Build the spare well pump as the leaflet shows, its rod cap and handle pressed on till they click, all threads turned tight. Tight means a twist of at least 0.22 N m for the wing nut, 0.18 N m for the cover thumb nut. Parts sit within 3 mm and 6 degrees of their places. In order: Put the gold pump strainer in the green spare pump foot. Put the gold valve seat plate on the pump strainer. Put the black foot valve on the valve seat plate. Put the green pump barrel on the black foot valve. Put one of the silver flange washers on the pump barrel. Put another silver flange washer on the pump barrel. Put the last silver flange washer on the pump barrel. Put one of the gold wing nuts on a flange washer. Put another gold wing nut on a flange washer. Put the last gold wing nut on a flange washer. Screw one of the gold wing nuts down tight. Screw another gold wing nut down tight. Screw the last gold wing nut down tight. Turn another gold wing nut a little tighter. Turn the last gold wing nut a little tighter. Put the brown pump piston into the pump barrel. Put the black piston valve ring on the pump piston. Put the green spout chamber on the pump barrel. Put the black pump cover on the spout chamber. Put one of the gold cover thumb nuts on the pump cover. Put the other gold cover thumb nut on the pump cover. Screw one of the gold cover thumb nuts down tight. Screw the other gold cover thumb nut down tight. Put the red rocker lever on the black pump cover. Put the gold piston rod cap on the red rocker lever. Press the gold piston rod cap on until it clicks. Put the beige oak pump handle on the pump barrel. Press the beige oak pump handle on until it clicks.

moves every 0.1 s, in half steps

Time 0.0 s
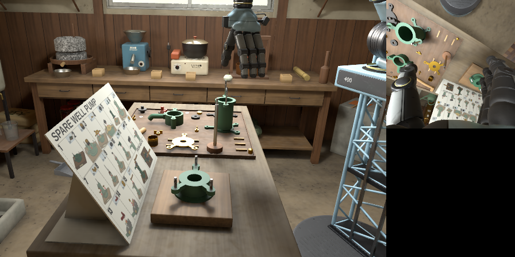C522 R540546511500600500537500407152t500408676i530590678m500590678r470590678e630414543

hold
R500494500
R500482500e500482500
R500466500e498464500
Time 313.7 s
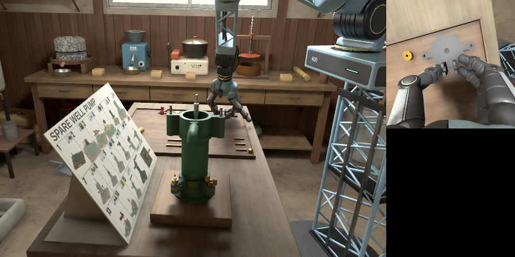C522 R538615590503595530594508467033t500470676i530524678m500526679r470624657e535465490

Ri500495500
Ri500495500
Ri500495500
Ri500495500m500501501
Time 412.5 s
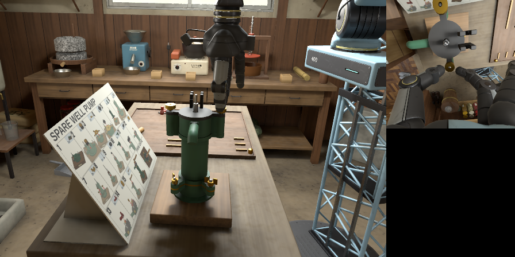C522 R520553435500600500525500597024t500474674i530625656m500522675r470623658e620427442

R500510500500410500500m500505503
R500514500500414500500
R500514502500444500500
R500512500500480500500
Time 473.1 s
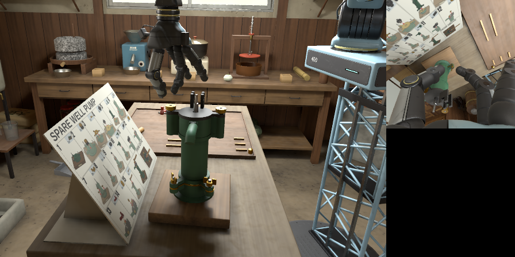C522 R485555468500600500562500578025t500474676i530622659m500523678r470624657e588437447

R484540623500490500500i500502498e443500540
R484540623500488500500i500502498e441502543
R484538621500488500500e438504547
R484538621502488500500i500503497e438508549
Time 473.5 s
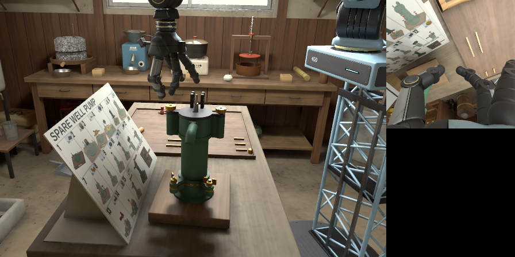C522 R482564495500600499555501584025t500474676i530623659m500523678r470624657e575438457

R486540623502488500500e436510553
R486540621500488500500e435514557
R484538623500488500500
R484540623502486500500
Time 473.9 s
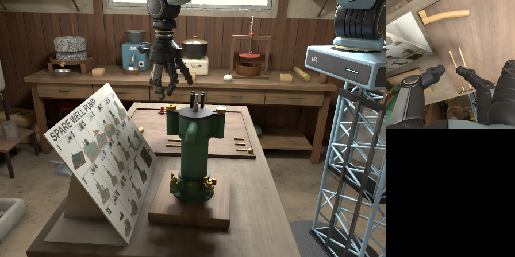C522 R479573522500600499546500589025t500474676i530622659m500523678r470624657e560441470

R484540621502486500500
R484540619500488502500e437526571
R484538621500488502500e439530574
R484540621500488500500e443532578
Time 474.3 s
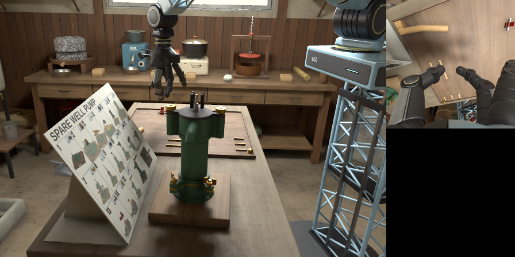C522 R475582548500600500537500593025t500474676i530622659m500523678r470624657e546446487

R486540623500488500500e446534582
R486540623500490502500e448536585
R484538621500490502500
R484540621502490502500
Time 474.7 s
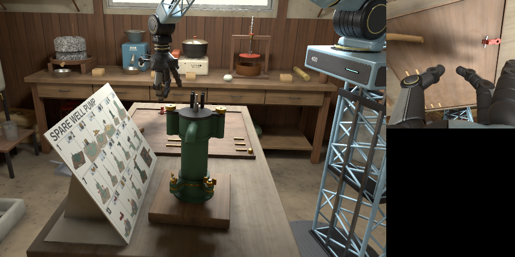C522 R472590575500600499529501596025t500474676i530622659m500523678r470624657e535454506

R484542619502490500500
R487542615500492500500e466550587
R488544605500494502500e471552581
R491546579502496502500
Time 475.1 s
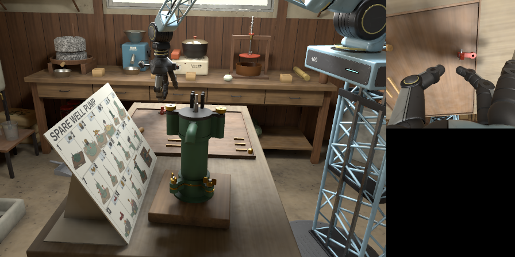C522 R469600600501600499522501598025t500474676i530622659m500523678r470624657e527466525

R492542551502498502500
R495526524
R499510510
R500502502
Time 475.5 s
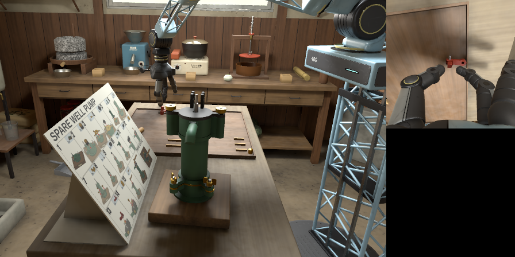C522 R468606608500600500521500598025t500474676i530622659m500523678r470624657e525471532

R500500500
hold
hold
hold
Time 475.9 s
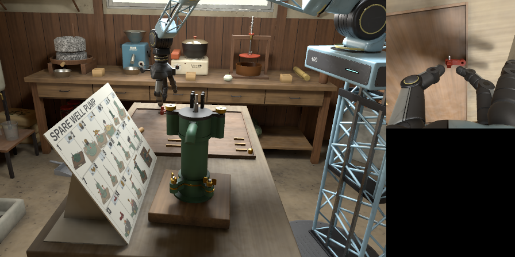C522 R468606608500600500521500598025t500474676i530622659m500523678r470624657e525471532

R502520498
R502538498500502500500
R502542498
R502532498
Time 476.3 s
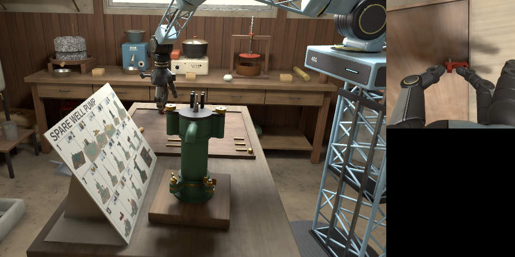C522 R468613608500600500522500598025t500474676i530622659m500523678r470624657e523475533

R502518498
hold
R500500500
hold
Rt500502500i500502498m500498500
Rt500505500m500495500
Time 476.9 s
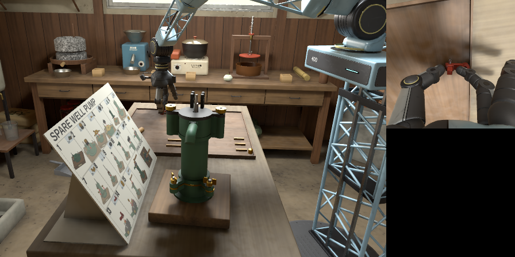C522 R468615608500600500522500598025t500475676i530622659m500523678r470624657e523476533

Rt500505500
Rt500505500i500503497m500495500
Rt500505500m500495500
Rt500505500m500495500
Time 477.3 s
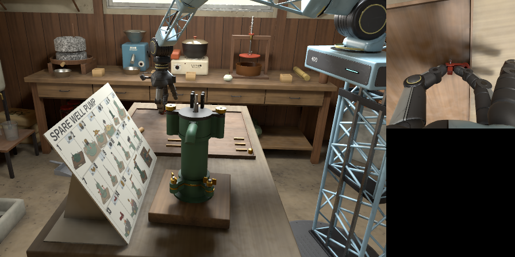C522 R468615608500600500522500598013t500480676i530621660m500517678r470624657e523476533

Rt500499500m500495500
Rt500503498i500503497m500494497r500499501
R500500500t500505498i500501499m500492497r500497503
R500492500t500507498i500499500r500496504
R500482500i500499501r500494505
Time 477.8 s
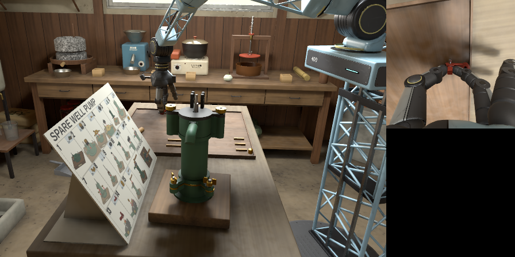C522 R468614608500600500522500598009t500482676i530618663m500514678r470622659e523476533

R500474500t500506498m500494498r500492506e503488492
R500470500t500506498i500501499m500491497r500492506e505484491
R500466500t500506498i500499501m500490496r500493505e505482493
R500468500t500507497i500497502m500489495r500493505
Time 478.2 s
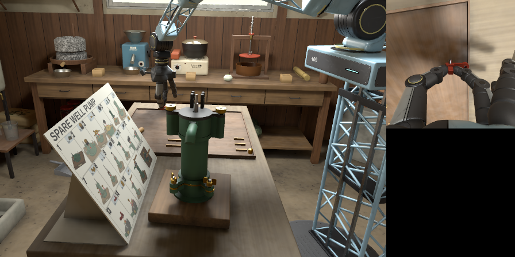C522 R468608608500600500522500597008t500483675i530617664m500514678r470613666e524472532

R500480500t500508497i500496503m500488495r500492505
Rt500509497i500496503m500487495r500492505
Ri500494504m500486494r500493504
Rt500510496m500484493r500494503
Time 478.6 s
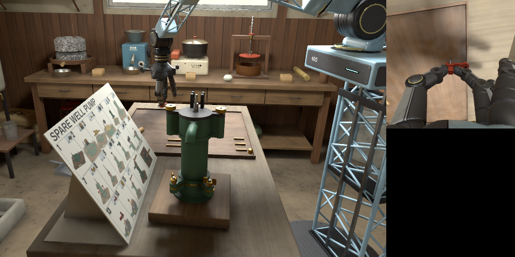C522 R468606608500600500522500598007t500483675i530612667m500514678r470604672e525471531

R500496496t500511496i500495503m500483493r500494503
R505478478500492500500i500494504r500495503
R511458455500482500500i500493504r500495502
R519446426500470500500
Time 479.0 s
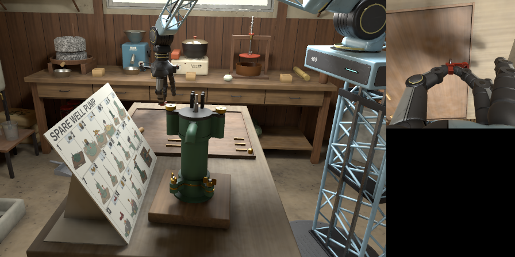C522 R469603605500600500518500598007t500484675i530606671m500514678r470598675e527465528

R523444404502458500500
R525444390502446498500i500497502r500499501e547422427
R527444384502438498500e552424430
R527446384500434498500e557422438
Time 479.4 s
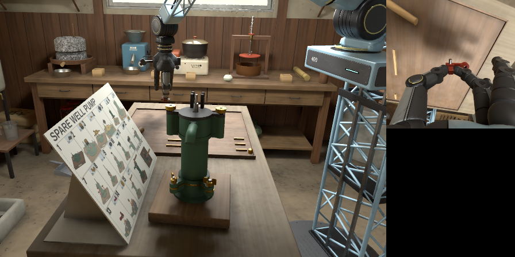C522 R475590580499600501477498597007t500484675i530600674m500514678r470595676e537448513

R527446384500430500500i500500499e560422449
R527446384500426500500e566424455
R528446382502424500500i500499500m500482492
R528446382500422500500i500496502
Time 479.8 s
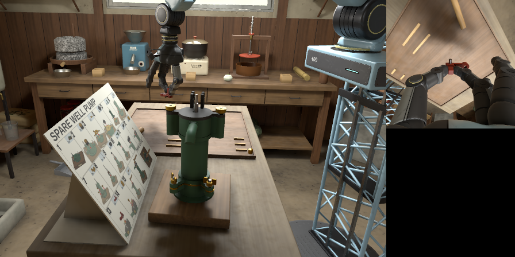C522 R480578554497600502429496570007t500484675i530600674m500514678r470595676e551431503

R527446384500420500500
R527448386500418500500
R527448384500418500500
R527446384500418500500e563450491
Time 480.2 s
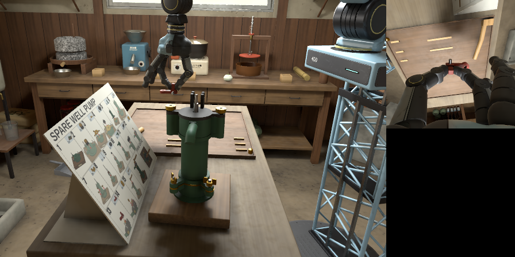C522 R486567529495600500401495515007t500484675i530596676m500514678r470595676e567417500

R529446385498418500500e561456493
R527446384498418500500
R527448386498420500500
R527448386498424500500
